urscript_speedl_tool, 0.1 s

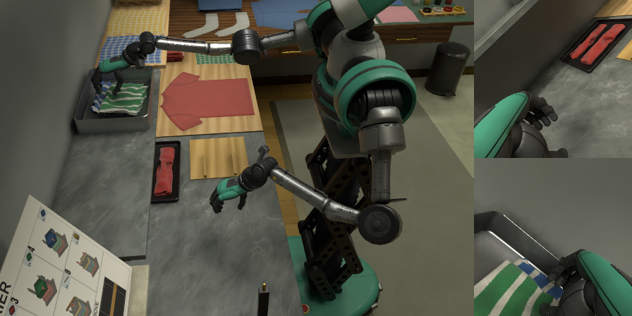R -445 809 1263, -29 96 -4, -94 -29 -16, 33, tips 15 23 124, 21 71 125, 4 71 125, -13 71 121, -27 73 110. L -24 997 909, 2 100 5, 98 -1 -22, 44, tips 15 -18 124, 21 -77 125, 4 -76 125, -13 -77 121, -28 -79 109. Base. Camera 1210, 0 66 75, 100 0 0

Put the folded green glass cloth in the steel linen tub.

speedl(in_tool([-0.006, -0.005, -0.102, 0.00, 0.00, 0.00]), a=5) # right
rq_move(161) # right
set_thumb([0.000, 0.000, 0.000]) # right
set_index([0.000, 0.000, 0.000]) # right
set_middle([0.000, 0.000, 0.000]) # right
set_ring([0.000, 0.000, 0.000]) # right
set_little([0.000, 0.000, 0.000]) # right
speedl(in_tool([0.000, 0.000, 0.000, 0.00, 0.00, 0.00]), a=5) # left
rq_move(139) # left
set_thumb([0.000, 0.000, 0.000]) # left
set_index([0.000, 0.000, 0.000]) # left
set_middle([0.000, 0.000, 0.000]) # left
set_ring([0.000, 0.000, 0.000]) # left
set_little([0.000, 0.000, 0.000]) # left
set_base([0.000, 0.000, 0.00])
